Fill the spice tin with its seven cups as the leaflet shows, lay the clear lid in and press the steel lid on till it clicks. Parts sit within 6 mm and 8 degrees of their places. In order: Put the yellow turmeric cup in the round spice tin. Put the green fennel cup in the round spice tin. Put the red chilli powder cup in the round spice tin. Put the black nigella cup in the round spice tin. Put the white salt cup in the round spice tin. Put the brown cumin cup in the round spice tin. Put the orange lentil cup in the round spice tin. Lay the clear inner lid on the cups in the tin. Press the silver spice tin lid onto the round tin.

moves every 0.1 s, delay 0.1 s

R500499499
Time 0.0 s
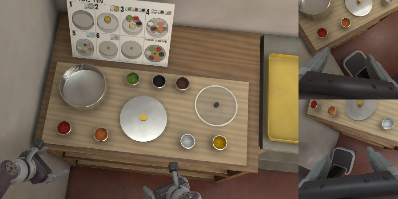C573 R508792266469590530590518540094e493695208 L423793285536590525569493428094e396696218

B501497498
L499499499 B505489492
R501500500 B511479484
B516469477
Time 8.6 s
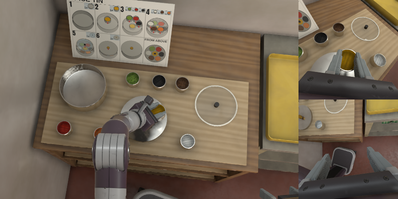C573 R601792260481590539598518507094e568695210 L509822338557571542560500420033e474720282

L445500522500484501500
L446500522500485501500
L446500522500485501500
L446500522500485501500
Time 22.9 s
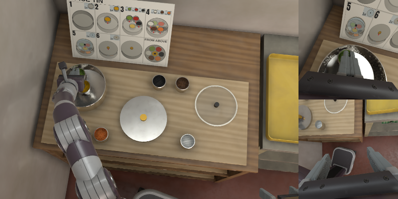C573 R601792260481590539598518507094e567695210 L428832379501571571600500498003e446739296

L502497449
L503501447
L503503447500500499500e499489473
L502505448500499499500e498491475
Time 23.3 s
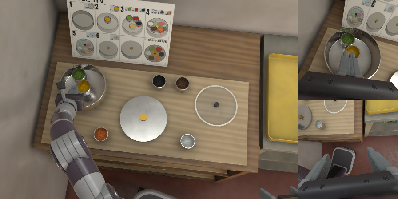C573 R601792260481590539598518507094e567695210 L429830358501570571600500498003e447732283

L502506451e499493477
L502507456499499500500e499496479
L502507463499498500500e499498483
L501506471e498499488
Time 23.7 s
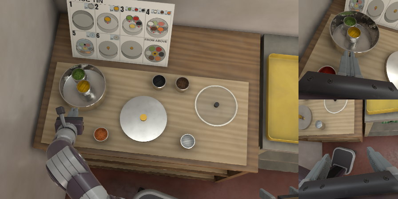C573 R601792260481590539598518507094e568695210 L429832337501570571600500499003e447729272

L501504480500499500500
L501502488
L500501494
hold
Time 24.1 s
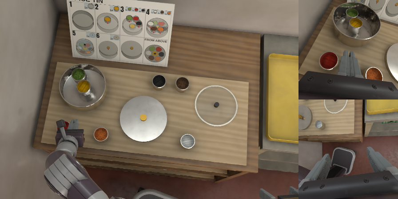C573 R601792260481590539598518507094e568695210 L429834328499570571600500501003e446729268

hold
hold
hold
L501500500
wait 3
L496500500
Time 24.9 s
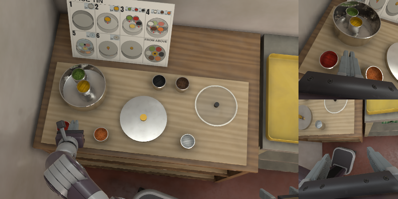C573 R601792260481590539598518507094e568695210 L429834328499570571600500501003e446729268

L490502500
L482505499
L476507499
L476511499
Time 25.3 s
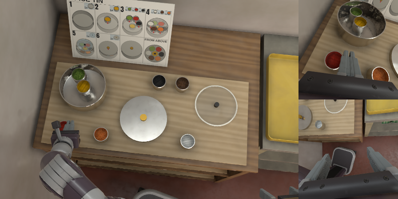C573 R601792260481590539598518507094e568695210 L424836328500570571600500501003e443730269

L480514500
L487514500
L494513499
L499509499
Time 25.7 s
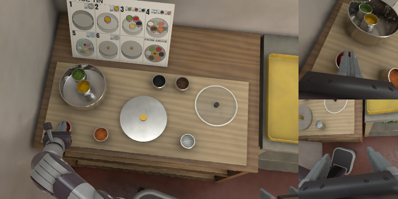C573 R601792260481590539598518507094e568695210 L416842328500570571600499501003e436736270

L500505499
L501502499
hold
hold
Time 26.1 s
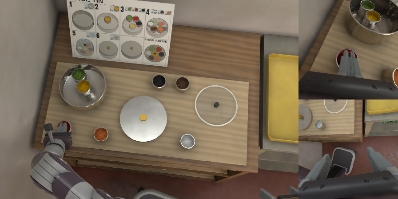C573 R601792260481590539598518507094e568695210 L416845328499570571600500501003e434739271

L500500501
L500500501499500500531
L500499501
hold
L500499500
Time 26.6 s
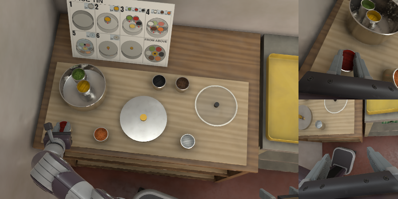C573 R601792260481590539598518507094e568695210 L416845328499571570600500501033e434739271

hold
hold
L501494499
L501487499
L501478499
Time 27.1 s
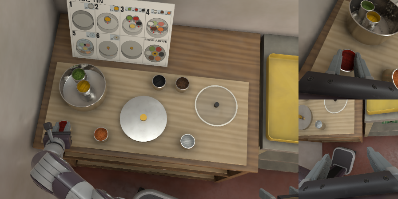C573 R601792260481590539598518507094e567695210 L416843328499571570600500501032e435738271

L501470500
L502468502500501500500
L504471507500502500500
L510477518500505500500
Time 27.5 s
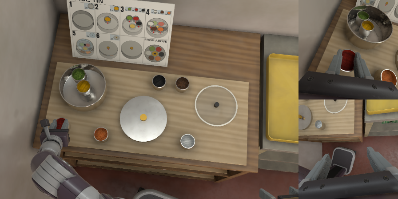C573 R601792260481590539598518507094e567695210 L416831329499571570600500501032e439729268

L515482529500509500500
L519488539500511500500
L522493544501511499500
L524496546501511499500
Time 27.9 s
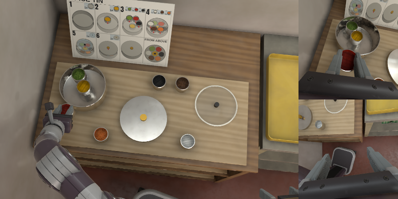C573 R601792260481590539598518507094e567695210 L423825343508571570599500488032e442725273

L523498546500510500500
L522500545500509500500
L522500543501509500500
L520500539501508500500
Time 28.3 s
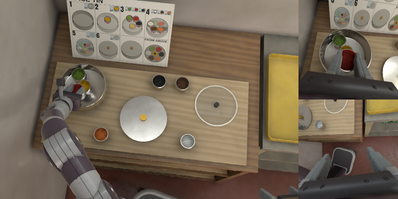C573 R601792260481590539598518507094e567695210 L433825363519571567596500473032e444728285

L517500534501506500500
L514501527501505500500
L510500520501504500500
L506500513
